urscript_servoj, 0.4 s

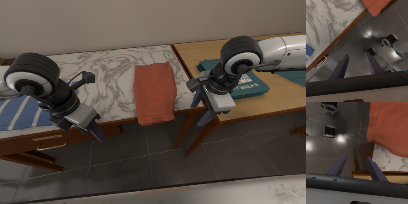R joints 113 52 -115 128 -88 75 -19, 375 -202 275, 9 1 -100, 100 4 9, 70. L joints 83 53 -82 132 -91 94 51, 330 187 271, 0 0 -100, -47 -88 0, 60. Torso joints 349. Base. Head -5 52. Camera 145 -7 666, 61 -5 -79, -9 -100 0
servoj([1.9681, 0.9098, -2.0023, 2.2286, -1.5295, 1.3062, -0.3349]) # right
rq_move(115) # right
servoj([1.4545, 0.9261, -1.4363, 2.3034, -1.5947, 1.6443, 0.8853]) # left
rq_move(135) # left
set_torso([0.349])
set_base([0.000, 0.000, 0.0000])
set_head([-0.0885, 0.9059])

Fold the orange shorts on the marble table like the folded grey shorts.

servoj([1.9835, 0.9112, -2.0032, 2.2298, -1.5162, 1.3095, -0.3384]) # right
servoj([1.4681, 0.9253, -1.4335, 2.3037, -1.5799, 1.6489, 0.8872]) # left
set_torso([0.316])
set_head([-0.0900, 0.9059])
